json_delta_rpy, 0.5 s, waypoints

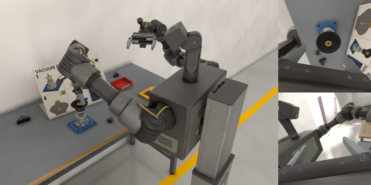R 374 -95 464, -47 88 -7, 88 47 -2, 110. L 605 124 194, -6 -9 -99, 86 -51 -1, 110. Base. Camera -357 896 968, 51 -68 -53, -80 -60 0

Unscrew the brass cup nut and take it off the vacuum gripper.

{"right": {"position": {"x": -0.3, "y": 0.8, "z": 0.1}}, "left": {"position": {"x": 14.6, "y": 1.0, "z": 5.7}, "rotation": {"roll": 4.9, "pitch": -3.6, "yaw": -4.5}}}
